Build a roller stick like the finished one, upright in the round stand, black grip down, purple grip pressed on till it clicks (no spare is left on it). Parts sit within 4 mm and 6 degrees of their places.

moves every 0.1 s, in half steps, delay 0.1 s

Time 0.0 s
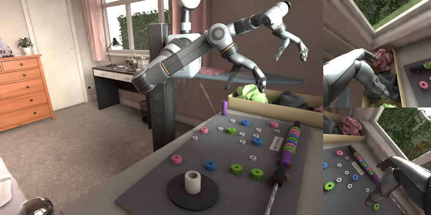C520 R576552440500600500595500467096t517487622i529606624m506607625r482607621e479550472 L655538507500600500406500533096t517513622i529394623m506393625r482393621e630498605

hold
B497500500
B489500500
B478500500
B468500500
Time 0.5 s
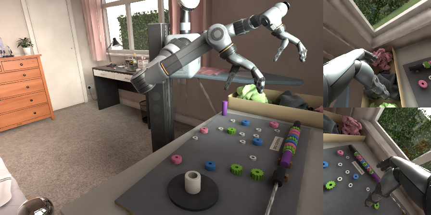C520 R573553442500600500595500467096t517487622i529606623m506607625r482607621e475549473 L652539508499600500406499533096t517513622i529394623m506393625r482393621e626498607

B459500500
B451500500
B444500500
B439500500
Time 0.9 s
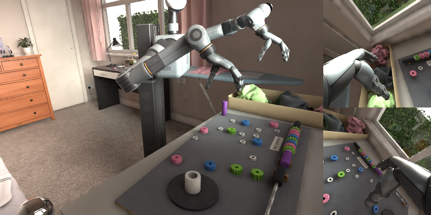C520 R552553449500600500595500467096t517487622i529606623m506607625r482607621e455549480 L631538515499600500406499533096t517513622i529394623m506393625r482393621e606498614

B436500500
B434500500
B435500500
B437500500
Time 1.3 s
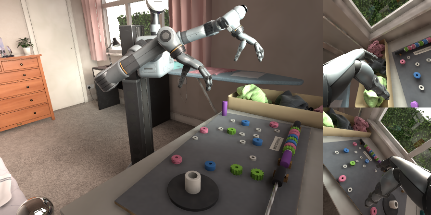C520 R525552458501600500595499467096t517487622i529606623m506607625r482607621e427550490 L603538525500600500406500533096t517513622i529394623m506393625r482393621e579498623

B441500500
B447500500
B454500500
B463500500
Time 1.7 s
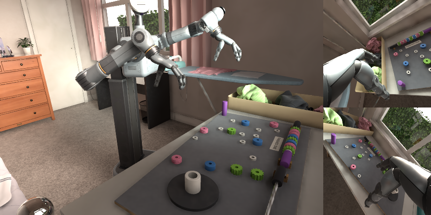C520 R502552466501600500595499467096t517487622i529606623m506607625r482607621e405550497 L581538533500600500406500533096t517513622i529394623m506393625r482393621e556498631

B473500501
B483500501
B493500500
B499500495
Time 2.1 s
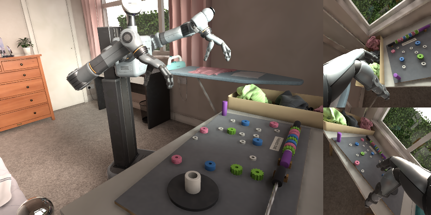C520 R494552469501600500595499468096t517487622i529606623m506607625r482607621e397550500 L573538536500600500406500533096t517513622i529394623m506393625r482393621e548498634

B501500486
B501500475
R494500499 B500500465
L493498497 B500500457
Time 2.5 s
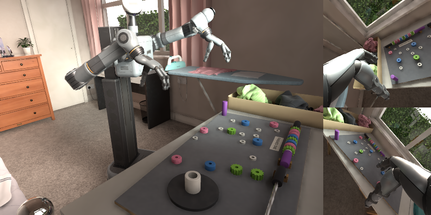C520 R486552466500600500592500461096t517487622i529606623m506607625r482607621e390550503 L569538528499600500408499539096t517513622i529394623m506393625r482393621e550498627

B500500449
B500500443
R500500500 L502500499 B500500437
B500500432
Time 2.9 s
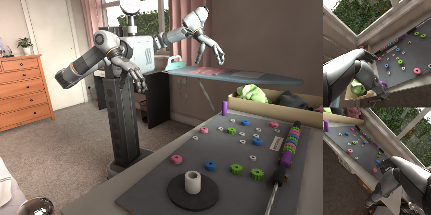C520 R456552460500600500583500444096t517487622i529606623m506607625r482607621e373550514 L550538504500600500417499556096t517513622i529394623m506393625r482393621e551498608

R497498500 L497498500 B500500426
B500500422
R498500501 B500500420
B500500420
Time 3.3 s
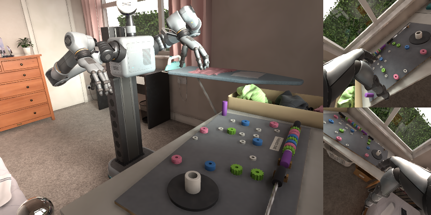C520 R424552461500600500570500428096t517487622i529606623m506607625r482607621e352550533 L525538484500600500431500572096t517513622i529394623m506393625r482393621e547498583

B500500420
B500500421
B500500424
B500500428
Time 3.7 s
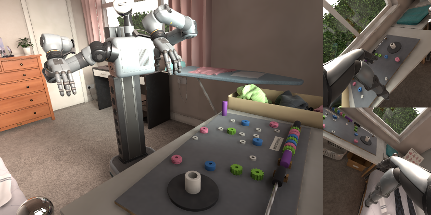C520 R389553470500600500551500414096t517487622i529606623m506607625r482607621e336550557 L492538468500600500450500587096t517513622i529394623m506393625r482393621e537498559

B500500433
L501500502 B500500438
B500500445
B500500453
